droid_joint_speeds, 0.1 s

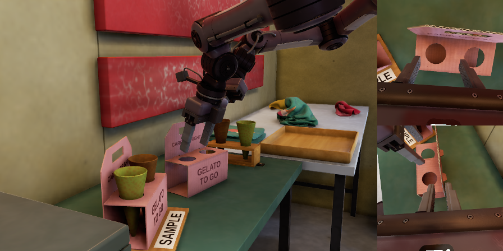R joints 46 52 -59 93 -48 2 -129, 558 -128 171, 31 64 -70, 90 -44 0, 18. L joints 67 21 -82 78 -65 -31 -67, 571 19 123, 32 -13 -94, -39 -92 0, 70. Torso joints 781. Base. Camera 354 839 334, 27 -94 -19, -96 -27 -1

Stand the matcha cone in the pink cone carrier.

[-0.50, 0.44, 0.16, 0.69, 0.57, -0.64, 0.68, 0.47, 0.08, 0.46, 0.14, 0.28, -0.14, 0.18, -0.11, 0.37, -0.001, 0.000, 0.000, 0.00]
